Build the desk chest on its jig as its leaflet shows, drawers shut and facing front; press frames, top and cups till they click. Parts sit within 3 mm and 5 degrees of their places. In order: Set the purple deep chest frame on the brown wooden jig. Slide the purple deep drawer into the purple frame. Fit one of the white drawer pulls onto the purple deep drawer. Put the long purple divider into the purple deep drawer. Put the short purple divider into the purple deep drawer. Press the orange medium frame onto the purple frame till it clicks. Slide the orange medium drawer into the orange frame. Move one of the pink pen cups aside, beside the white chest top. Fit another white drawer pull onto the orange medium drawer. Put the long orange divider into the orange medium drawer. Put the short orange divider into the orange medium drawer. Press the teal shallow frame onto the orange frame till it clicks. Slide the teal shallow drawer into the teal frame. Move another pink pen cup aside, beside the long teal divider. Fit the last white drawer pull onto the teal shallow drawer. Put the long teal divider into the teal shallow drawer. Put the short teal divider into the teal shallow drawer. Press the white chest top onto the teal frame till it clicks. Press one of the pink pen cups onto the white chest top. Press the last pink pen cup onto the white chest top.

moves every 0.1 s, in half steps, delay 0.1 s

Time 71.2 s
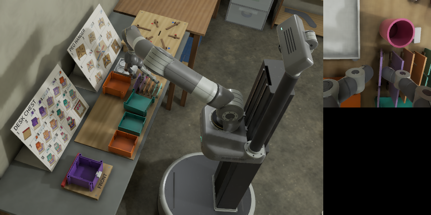C551 R500891622515599496595484472011t500482676i530624657m500516678r470625657e521782540

Rt500504500m500501500
Rt500504500
Rt500504500m500500499
Rt500504501
Rt500504500
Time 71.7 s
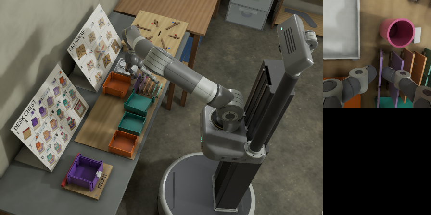C551 R500891622515599496595484472006t500488676i530624657m500517678r470625657e521782540

Rt500503499i500499501m500493498r500499501
Rt500513493i500497503m500476490r500494505
Rt500524486i500495505m500460478r500493506
Rt500530480i500492506m500453467r500492506
Ri500492506m500454468r500492506
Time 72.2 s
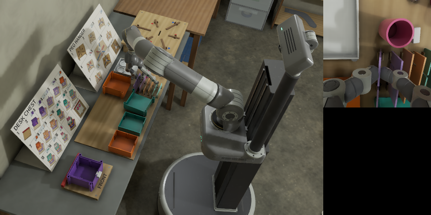C551 R500892622515599496595484472000t500493674i530620661m500512677r470618662e521782540

Rt500529481i500492506m500454468r500492506
Rt500529482i500492505r500492505
Ri500492505r500492505
R497498501i500492505r500492505
R497486501i500492505r500492505
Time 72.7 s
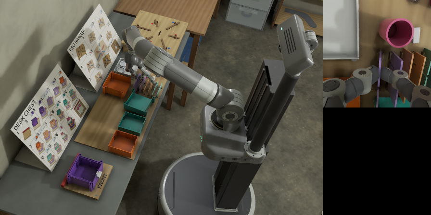C551 R500891622516599496595484472000t500493674i530607670m500512676r470606671e521782540

R498470499i500492505r500492505
R496450494500498500500i500491504r500494503
R493436484500496500500
R488426465500490500500i500495502
R481426445500484500500r500497501
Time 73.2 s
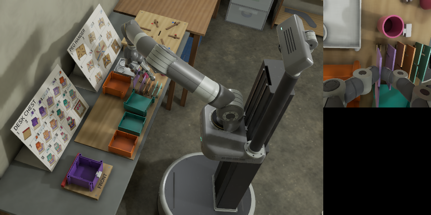C551 R498877618515599497596484476000t500493673i530596675m500512676r470597675e525774535

R473438427500478500500
R469454415500474500500
R465466407498472499500
R464476404498470499500
R464486404498470499500
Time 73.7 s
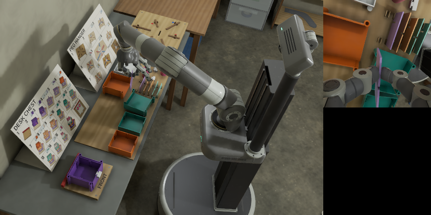C551 R490865595515599501599485501000t500493673i530594676m500512676r470595676e534763518

R463492402500470500500
R463494402500470500500
R463496402498472499500
R464498404498470499500
R463498402497470501500
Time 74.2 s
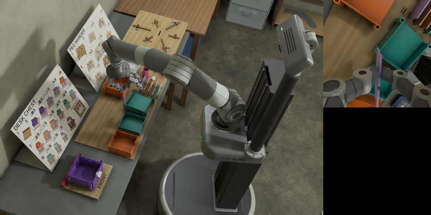C551 R479863567514599505594485529000t500493673i530594676m500512676r470595676e540759505

R463496402497472501500
R463496402499470502500
R465498403499470502500
R465496403498470499500
R462496404498470499500
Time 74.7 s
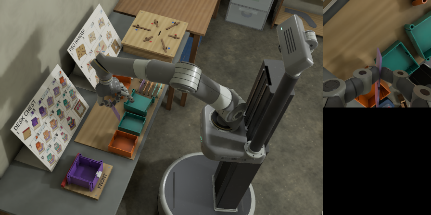C551 R469862540511599508582486555000t500493673i530594676m500512676r470595676e545759495

R462498404497470501500
R465498403497470501500t500528483m500453467
R465496403499472502500
R464496404499472502500
R465498403497470501500
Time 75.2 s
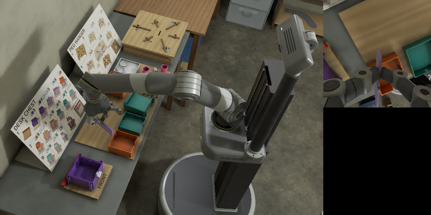C551 R459861513508599510563487576000t500493673i530594676m500512676r470595676e545762487

R463498402497470501500
R464498404497470501500
R464500404497470501500
R465502407497472501500
R468510417497474501500
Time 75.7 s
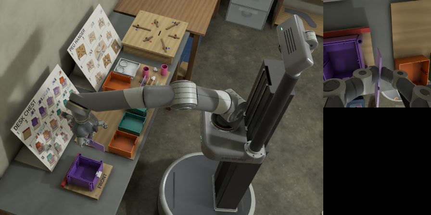C551 R449861486505599510538488592000t500493673i530594676m500512676r470595676e542770481

R473518432499478502500
R484526457499486502500
R494532483
R497536497
R500534500
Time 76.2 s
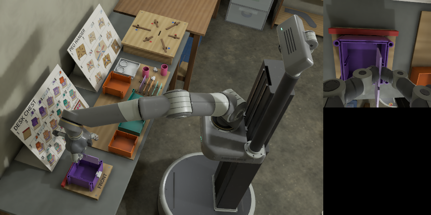C551 R445869475504599511528489595000t500493673i530594676m500512676r470595676e538777478

R500520500
hold
R501498503
hold
R500500500
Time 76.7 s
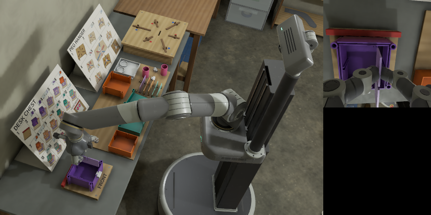C551 R445871475503599511528489595000t500493673i530594676m500512676r470595676e538777478

R501504498
R501508498497500501500
R501510498
R500510500497500501500
R500512500
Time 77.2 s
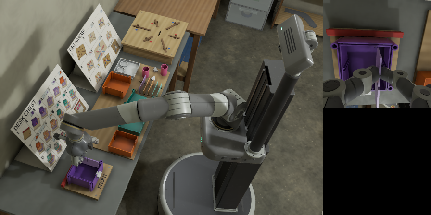C551 R445874475503600509528491596000t500493673i530594676m500512676r470595676e538777478

R500510500
R500510500
R500510500
R500510500
R502510501
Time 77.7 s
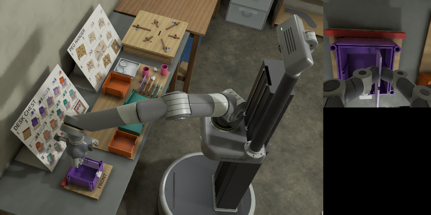C551 R445877475503600509528491596000t500493673i530594676m500512676r470595676e537778477

R502512501
R500512500
R500510500
R500510500
R500510500
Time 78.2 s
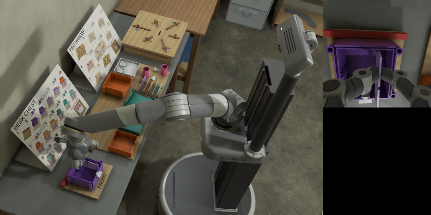C551 R445880475503600509528491596000t500493673i530594676m500512676r470595676e537780477

R499512502
R499510502
R500510500
R500510500
R502510501
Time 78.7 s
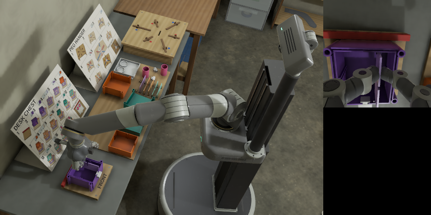C551 R445883475503600509528491596000t500493673i530594676m500512676r470595676e536781477

R502510501
R500510500t500527484m500453466
R500512500
R500512500
R500510500
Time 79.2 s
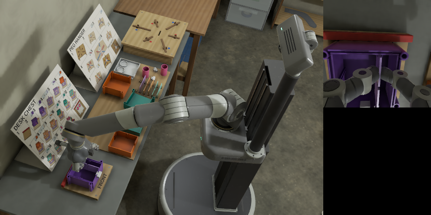C551 R445886475503600509528491596000t500493674i530594676m500512676r470595676e536782476

R499506502
hold
hold
hold
hold
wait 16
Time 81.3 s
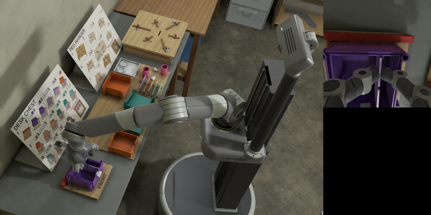C551 R445887475503600509528491596000t500493674i530594676m500512676r470595676e535783476

hold
hold
hold
Rm500452465
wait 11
Rt500519490m500464478
R501500498t500506497m500488495
R499498497t500499500m500501500
R500494496t500498500m500502500
R500480496t500497500m500502500
R500464496t500495500i500502499m500503500r500502499
R500456500t500490501i500514493m500505500r500515492
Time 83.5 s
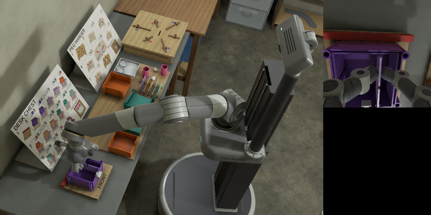C551 R445882474502600509528491596004t500489674i530595676m500516677r470595676e536781476

R503456508500502500500i500520489m500505500r500520489
R512454528500508500500t500493501i500517490m500502500r500520488
R522454549501516498500t500496501i500515489m500500501r500515489
R532464577501526498500i500512491r500510492
R543476598501532498500i500509493
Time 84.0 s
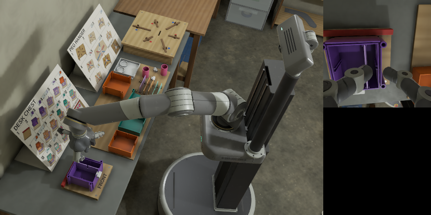C551 R449871485504600509540491591017t500480675i530620661m500519678r470620661e541771480

R548488609503534499500r500505496
R547496611503534499500
R547502611501536496500i500502498e512476520
R548502613501536496500r500502498
R549504611503536497500
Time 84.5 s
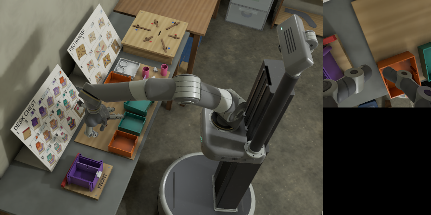C551 R463869516507599507568490573017t500480676i530623659m500519678r470623659e546762487

R547504611503536499500
R547504611503534499500
R549502611501534498500
R547502611501536496500
R546504613503536497500
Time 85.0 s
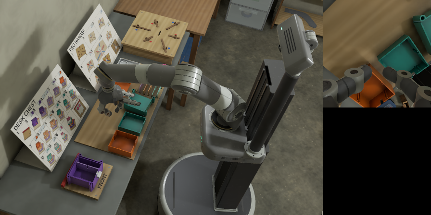C551 R477870547511599505589488545017t500480676i530623659m500519678r470623659e544758496

R547504611503536499500
R549502611501536498500
R548502613501534498500
R547504611501534498500
R548504609501536498500
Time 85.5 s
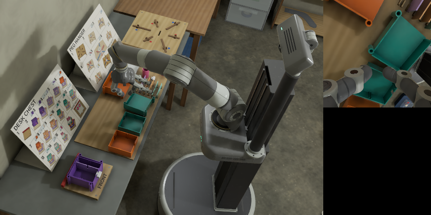C551 R490871578514599501598486512017t500480676i530623659m500519678r470623659e538760509

R549504611501536498500
R548506613501534498500
R546508608501534498500
R541514593501530498500
R533522575503524499500
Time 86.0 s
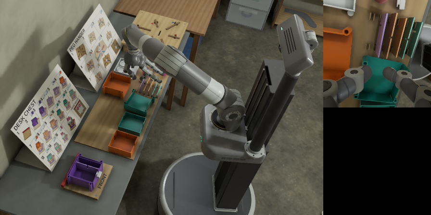C551 R503874607515599496597484479017t500480676i530623659m500519678r470623659e530767527

R520528547502514501500
R509532521502506501500
R502534505
R500532500
R500520500500500500500
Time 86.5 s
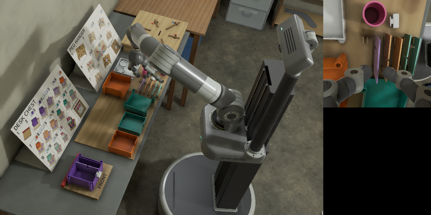C551 R506883614515599496595484472016t500480676i530623659m500519678r470623659e526772533

hold
hold
hold
hold
R507508498i500502498m500499500r500502498
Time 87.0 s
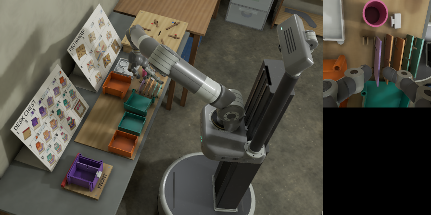C551 R506883614515599496595484472016t500480676i530623659m500519678r470623659e526773533

R510516495t500506498i500501499m500490496r500501499
R508522495t500502500i500502498m500498500r500502498
R503526499t500508497i500501499m500488495r500501499
R497524501t500499501i500503497m500503502r500503497
R496518500i500504496r500504496
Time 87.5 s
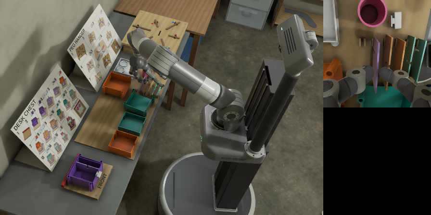C551 R507889614515599496595484472003t500485674i530621660m500510675r470621660e524775533

R497514501
R497514501r500505496
Ri500505496
Rr500503497
Ri500503497
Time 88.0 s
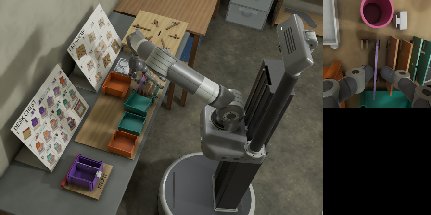C551 R506892614515599496595484472011t500482676i530624657m500516678r470625657e523777534

hold
Rt500504500m500496500
Rt500505500m500495500
Rm500495500
Rt500505500m500495500
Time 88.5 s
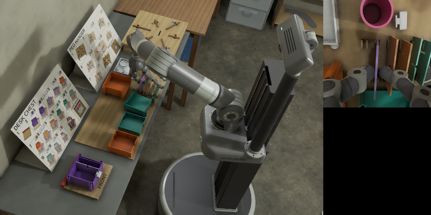C551 R506892614515599496595484472004t500486676i530625657m500512678r470625656e523777534

Rt500505500m500495500
Rt500502500m500499500
Rt500511494i500496503m500480490r500496503
Rt500524487i500493506m500462476r500493506
Rt500532479i500493506m500451463r500493506
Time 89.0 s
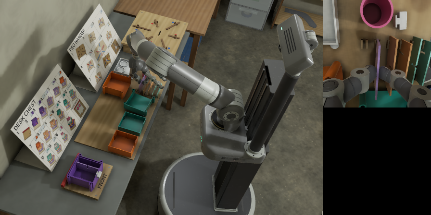C551 R506892614515599496595484472000t500489675i530622659m500509678r470622659e523777534

Ri500492506r500492506
Rt500531480i500492506r500492506
Rt500531481i500492506r500492506
Ri500492505r500492505
R500498500i500492505r500492505
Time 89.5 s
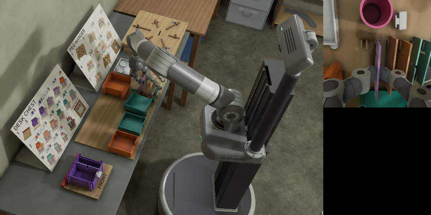C551 R506892614515599496595484472000t500490674i530610668m500509677r470610668e523777534

R500488500i500492505r500492505
R498474499i500492505r500492505
R495458490i500492504r500492504
R492448477
R482446452
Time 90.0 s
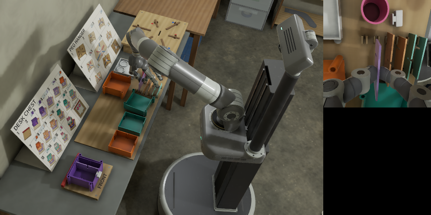C551 R505883611515599496595485473000t500490674i530597675m500509677r470598675e526772531

R474452430500500500500i500497501r500497501
R468464417
R466474412500500500500
R465480409
R464486406
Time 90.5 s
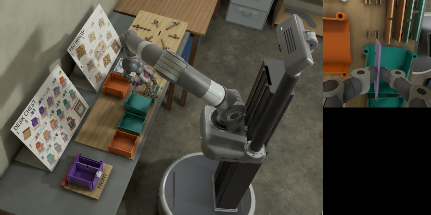C551 R496874589514599497595486472000t500490674i530595676m500509677r470595676e533765513

R464490406
R464490406
R462490406499500502500
R462490406
R463490408
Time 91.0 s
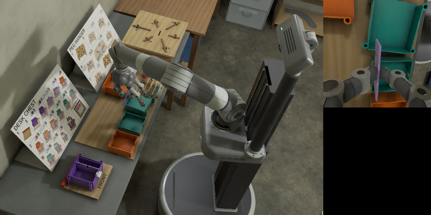C551 R486871562513599497595487472000t500490674i530595676m500509677r470595676e539764497

R463490408
R464490406
R464490406499500502500
R464490406
R465490409
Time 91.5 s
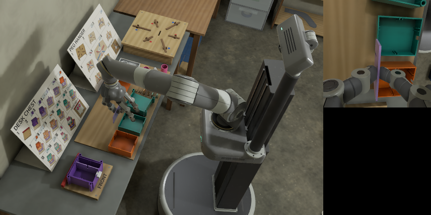C551 R476868536512599497595487472000t500490674i530595676m500509677r470595676e543765485

R465490409
R463490408
R464490406499500502500
R464490406
R464488406
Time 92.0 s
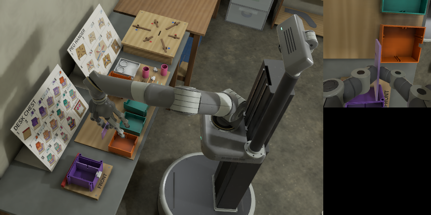C551 R466865510512599497595488472000t500490674i530595676m500509677r470595676e546770476

R463490408499500502500
R463492408
R464490406
R464492406
R465496409499500502500
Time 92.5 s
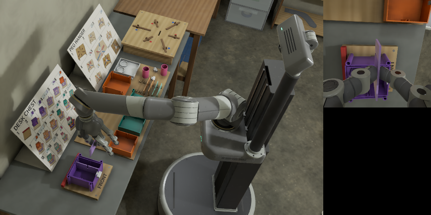C551 R455862483512599498595488472000t500490674i530595676m500509677r470595676e544778470

R469506421
R475514439
R483524466
R492532486
R499534497
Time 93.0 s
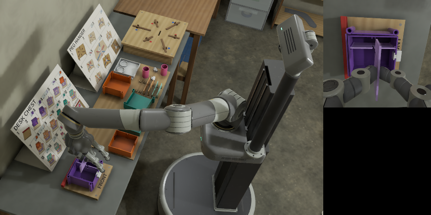C551 R449867469511599498595489472000t500490674i530595676m500509677r470595676e540786468

R500532500
R502520501
R502506501499500502500
hold
hold
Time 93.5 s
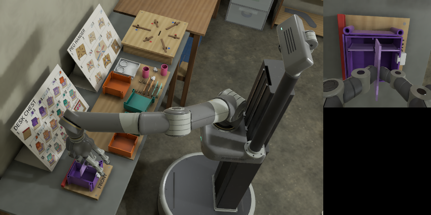C551 R450872469510599497595489472000t500490674i530595676m500509677r470595676e540787467

hold
R498504499500498500500
R498508499
R498512499500498500500
R498510499
R500510500
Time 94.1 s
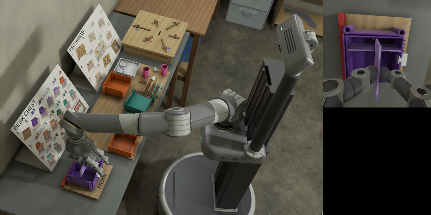C551 R449874468510599497596489473000t500490674i530595676m500509677r470595676e539789466

R500510500
R500510500
R500510500
R502510501
R502512501
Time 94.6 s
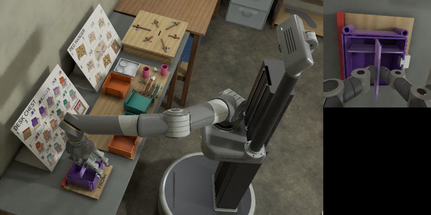C551 R449877468510599497596489473000t500490674i530595676m500509677r470595676e539790466

R500512500
R499510502t500530482m500451463
R499510502
R500510500
R500510500
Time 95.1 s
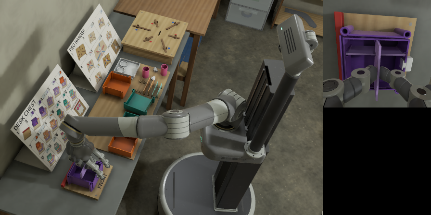C551 R449880469510599497596489473000t500490674i530595676m500509677r470595676e539791466

R500510500
R500510500
R500510500
R500510500
R499512502
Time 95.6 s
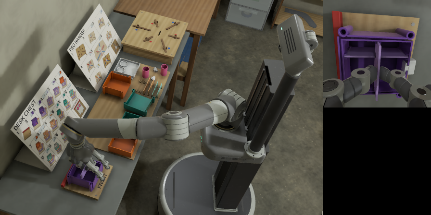C551 R449883468510599497596489473000t500490674i530595676m500509677r470595676e538793465

R499512502
R499510502
R500510500500502500500
R499510502
R499510502
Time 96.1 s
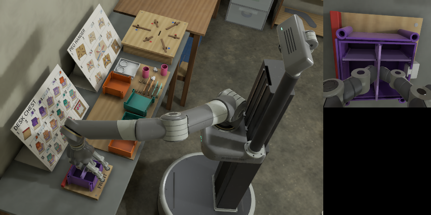C551 R449886469510599497596489472000t500490674i530595676m500509677r470595676e538794465

R499510502
R499510502
R499508502500502500500
hold
R500502500
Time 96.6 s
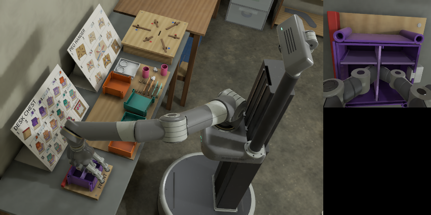C551 R449889469511599497595489472000t500490674i530595676m500509677r470595676e537795465

R500500500
hold
Rt500520490m500465479
Rt500505498m500491496
R500498500t500499500m500501500
R500496500t500498500m500502500
R500490500t500497500m500502500
R500474500t500495500i500504498m500505500r500504498
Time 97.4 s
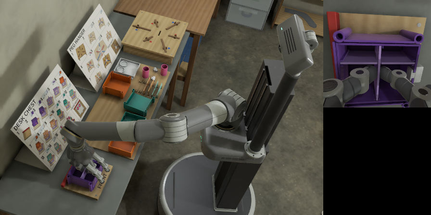C551 R449888469510599497595489471001t500488675i530595676m500512678r470595676e537795465

R499458502t500484500i500515492m500515499r500515492
R500446504500498500500t500477501i500520489m500521500r500520489
R503444514500494500500t500472501i500519488m500525500r500519488
R508446535500488500500t500471500i500515489m500526500r500514490
R511454565500480500500t500471500i500510492m500527500r500510492
